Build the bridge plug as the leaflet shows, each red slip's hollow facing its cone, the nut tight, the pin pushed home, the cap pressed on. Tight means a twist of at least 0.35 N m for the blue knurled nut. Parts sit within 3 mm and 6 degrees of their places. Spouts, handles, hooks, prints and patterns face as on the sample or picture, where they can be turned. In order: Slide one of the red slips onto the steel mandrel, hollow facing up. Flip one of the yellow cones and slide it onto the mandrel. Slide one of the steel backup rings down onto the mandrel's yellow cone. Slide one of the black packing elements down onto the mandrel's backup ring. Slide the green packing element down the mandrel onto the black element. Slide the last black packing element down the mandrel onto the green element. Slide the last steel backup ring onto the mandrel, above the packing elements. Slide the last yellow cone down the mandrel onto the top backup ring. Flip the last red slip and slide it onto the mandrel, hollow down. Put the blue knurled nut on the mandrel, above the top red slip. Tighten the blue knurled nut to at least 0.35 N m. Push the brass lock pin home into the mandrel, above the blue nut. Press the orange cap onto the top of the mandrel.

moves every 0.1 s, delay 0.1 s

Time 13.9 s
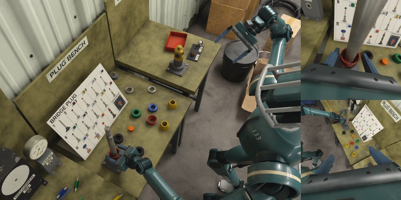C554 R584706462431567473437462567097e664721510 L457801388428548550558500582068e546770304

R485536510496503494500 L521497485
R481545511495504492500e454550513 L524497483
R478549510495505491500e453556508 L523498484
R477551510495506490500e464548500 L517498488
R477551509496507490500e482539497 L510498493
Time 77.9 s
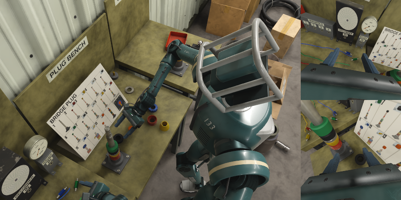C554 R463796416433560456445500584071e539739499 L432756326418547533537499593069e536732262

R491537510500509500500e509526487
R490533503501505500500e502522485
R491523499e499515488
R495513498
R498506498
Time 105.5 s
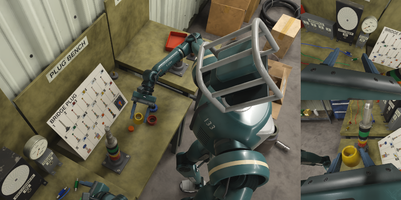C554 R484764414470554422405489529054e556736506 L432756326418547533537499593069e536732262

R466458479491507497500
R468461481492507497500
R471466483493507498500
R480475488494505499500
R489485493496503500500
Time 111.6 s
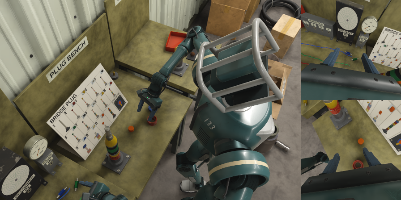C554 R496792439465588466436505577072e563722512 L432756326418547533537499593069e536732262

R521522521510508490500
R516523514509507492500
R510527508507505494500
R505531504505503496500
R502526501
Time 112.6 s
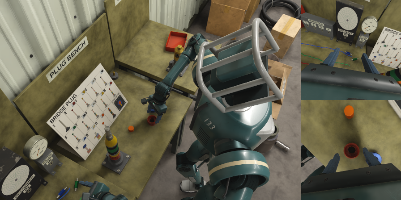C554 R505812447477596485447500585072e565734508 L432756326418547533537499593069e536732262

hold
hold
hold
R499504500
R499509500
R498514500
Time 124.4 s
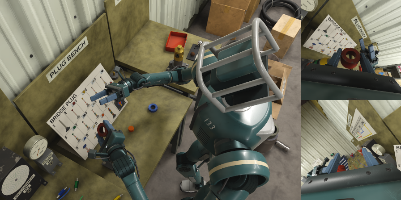C554 R448715408425480437437551559067e544762479 L457725378452530583551433554054e524739275

L512512492490505515500
L510513494491505515500
L509512495491505515500
L508512496490505515500
L508512498490505516500e507496492
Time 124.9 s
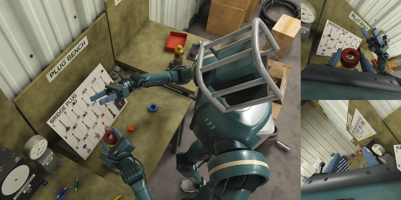C554 R448715408425480437437551559067e544762479 L463732374451532581571460558054e529738270

L507511499491504516500e506497493
L506511500491504515500
L505510500491504514500
L504508500492504512500
L504506501495503508500
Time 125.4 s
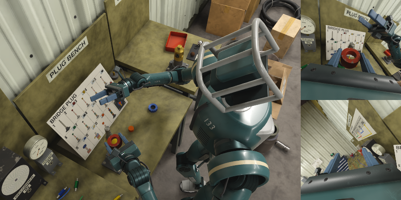C554 R448715408425480437437551559067e544763479 L466738374449532580582491556054e532737267

L502503501497502505500
L501502500
L500500500499500501500
L500500500500500501500
hold
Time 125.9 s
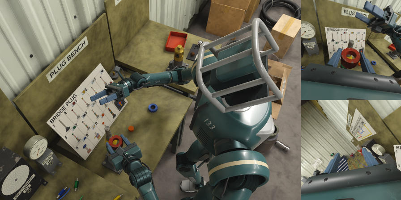C554 R448715408425480437437551559067e544763479 L467740374449532579584500554054e532737267

hold
hold
hold
L499494502
L498487505
L493479512
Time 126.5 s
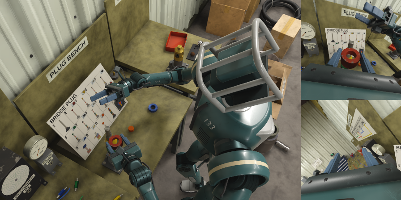C554 R448715408425480437437551559067e544763479 L466737375449532580584500554054e531737268

L487476519500500500500
L481482527
L479491531
L483503526
L489512516
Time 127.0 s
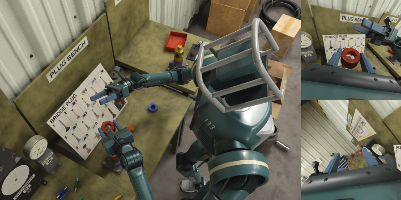C554 R448715408425480437437551559067e544763479 L457731388449532580584499554054e518738281

L496521507e501507506
L499525502
L500527500
L500528500
L500529500
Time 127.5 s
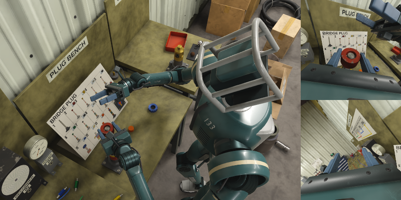C554 R448715408425480437437551559067e544763479 L456744390449532580584499554054e521743283

L501529500
L501525500
L500519500
L500515500
L500511500
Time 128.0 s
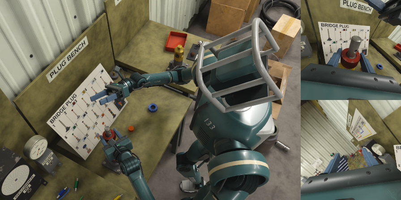C554 R448715408425480437437551559067e544763479 L456757390449532580584500554054e524748283

L500506500
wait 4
L500502500
hold
hold
L500502500499500499514
hold
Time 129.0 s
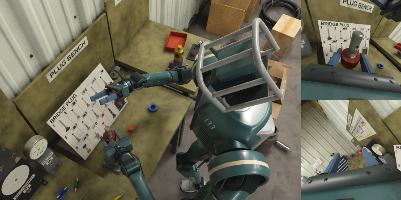C554 R448715408425480437437551559067e544763479 L456758390449532580584500554057e525749284

L499501500500500500500
hold
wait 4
L501499500
hold
L500499500
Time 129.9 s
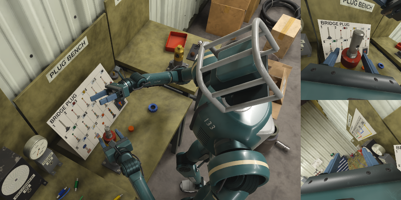C554 R448715408425480437437551559067e544763479 L456758390449532580584500554068e525749284

hold
hold
R501503502501500498500 L502499497
R503507505503500496500 L505499493
R506513510506500493500 L510498485
R509518514508500490500e511490519 L514497479e513491477
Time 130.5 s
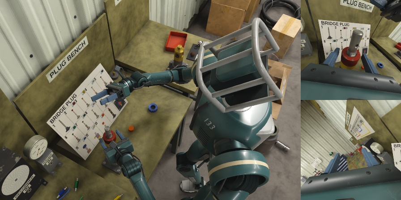C554 R450718410424487436440552561067e546761481 L458758387449532579584500554068e527748280

R512523517510501488500e513486524 L516497475
R513527519512501486500e514483526 L515497476
R514529520512500485500 L512498482
R516529521512500485500 L507498489
R517530522512500485500
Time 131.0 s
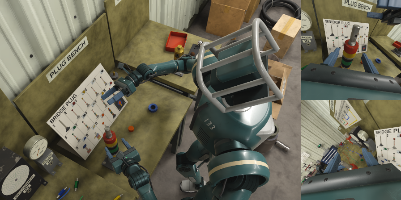C554 R457732419424519437454552572067e554752494 L465756376449532579584500554068e534743270

R518530522512500485500 L501500499
R518531522513500485500
R520532522513501485500
R521533523512501485500
R522534523512500485500
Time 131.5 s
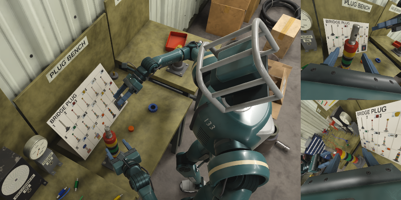C554 R467748431433551446468546583067e561739505 L465756376449532580584500554068e534743270

R522533524512500485500
R523533524512500485500
R525534524512500485500
R526535525513500485500
R526535525513501485500
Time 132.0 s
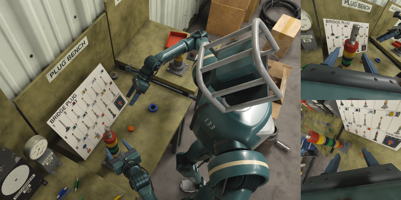C554 R480766443451578460479534592067e566727511 L465756376449532580584500554068e534743270

R526535525512501485500
R527536525512500485500
R527536526512500485500
R527535526513500485500
R527534525512500486500
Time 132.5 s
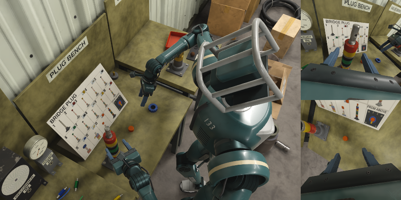C554 R494785456475594479486518597067e567721512 L465756376449532579584500554068e534743270

R525533525512500486500
R524534524512500486500
R518532519510500488500
R513531515508500491500
R508534510505500494500
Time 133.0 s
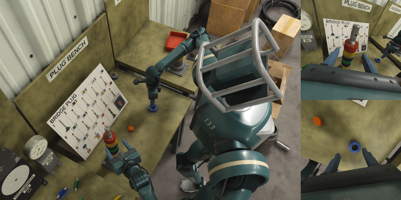C554 R504802467496600497489502599067e566729510 L465756376449532579584500554068e534743270

R504535506503500496500
R502528502
R501517500
R500508500
R500504500
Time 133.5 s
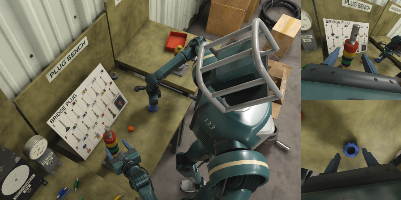C554 R505814469500600500489500599067e567737506 L465756376449532579584500554068e534743270

hold
hold
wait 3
R500504501500500500495
R501509501
R501514500500501500500
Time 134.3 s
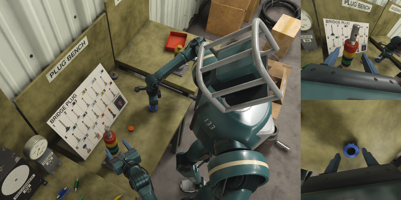C554 R505816469500600500489500599062e567738506 L465756376449532579584500554068e534743270

R501516500
R500514501
R500511501
R500506500
hold
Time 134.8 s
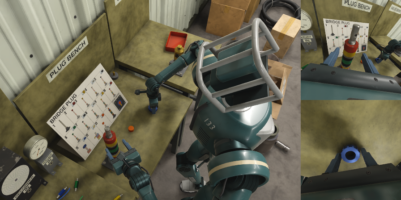C554 R506823469500600500490500600062e567742504 L465756376449532579584500554068e534743270

R500500500
R500500500500500500483
hold
hold
hold
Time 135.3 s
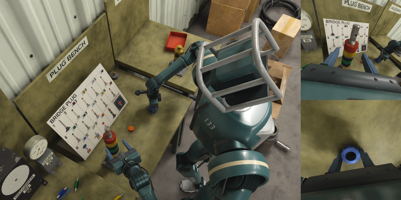C554 R506823469500600500490500600051e567742504 L465756376449532579584500554068e534743270

hold
R500500500501500500492
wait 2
R500494500
R500487500
R500476500
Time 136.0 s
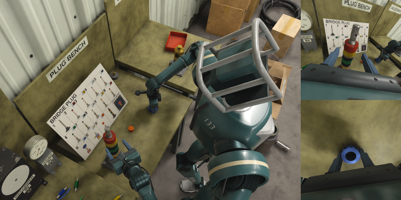C554 R506821469500600501490499600051e567741505 L465756376449532579584500554068e534743270

R500470500
R500472500
R500481500
R500491500
hold
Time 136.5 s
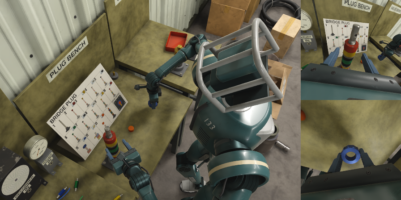C554 R506809469500600501490499599051e566733508 L465756376449532579584500554068e534743270

hold
hold
Re494490504
Re489482507
R499499501e486479507
R500499501e488480506
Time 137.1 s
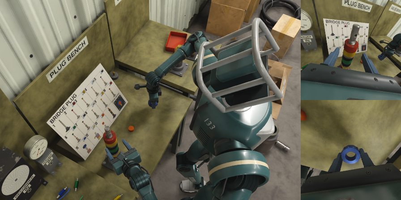C554 R506809469500600501490499599051e563728510 L465756376449532579584500554068e534743270

Re489482505
Re490486503
Re492487503
R501499500e493488502
Re494489502
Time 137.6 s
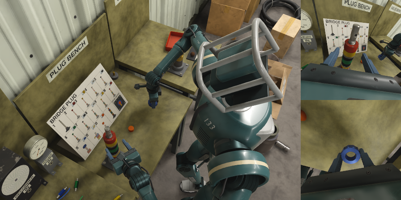C554 R506809469500600501490499599051e558721512 L465756376449532579584500554068e534743270

Re493491501
Re493491501
hold
Re495492501
R500500501
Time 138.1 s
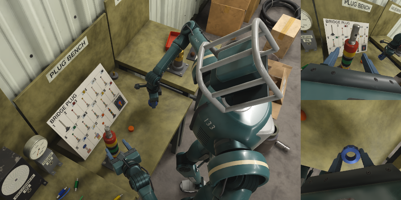C554 R506809469500600501489499599051e554717512 L465756376449532579584500554068e534743270

R499499501e494490501
Re493491500
hold
Re495494500
hold
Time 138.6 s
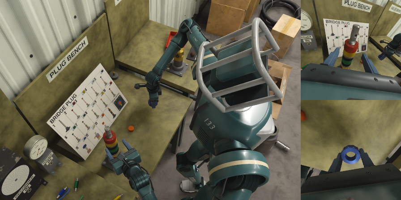C554 R506809469500600501489499599051e552713512 L465756376449532579584500554068e534743270

hold
hold
hold
hold
R498496497500499500500
R495491492500497501500
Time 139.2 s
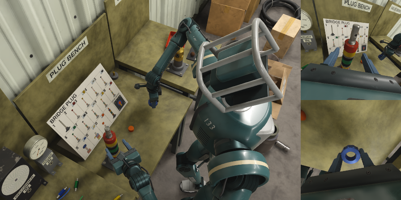C554 R506809469500600501489499599051e551712512 L465756376449532579584500554068e534743270

R489482484501493501500
R485475478501490501500
R481468471501487501500
R480464469501485501500
R479462468501484501500
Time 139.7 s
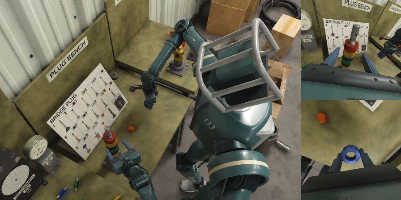C554 R498795457497600502470497595051e544713510 L465756376449532579584500554068e534743270

R479462467501484500500e470498488
R479462467501484500500e467494486
R479462468501483500500e467494484
R479462468500483499500
R479462468500483499500
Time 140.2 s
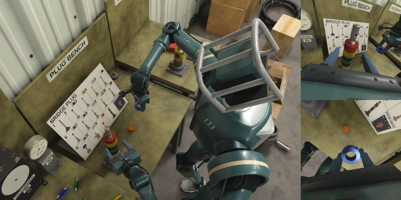C554 R487775440497600503443496582051e527711502 L465756376449532579584500554068e534743270

R478462467500483499500
R478462467500483500500
R478463467500484500500
R479464467500484499500
R478465466500483499500
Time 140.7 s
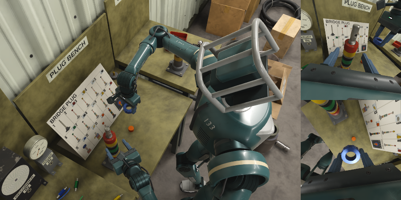C554 R476755423498600502421497561051e511706489 L465756376449532579584500554068e534743270

R478465465499483499500
R478465464499483499500
R478466465499483499500
R479469468499484500500
R482474472499486500500
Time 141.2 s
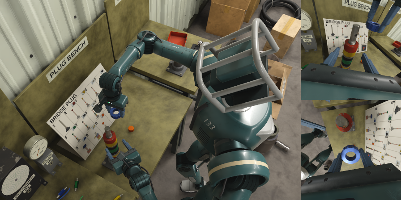C554 R465738405500600500406500534051e499698470 L465756376449532579584500554068e534743270

R488482481500490500500
R493489488500494500500
R497495495
R498497498
R499499499500500500500
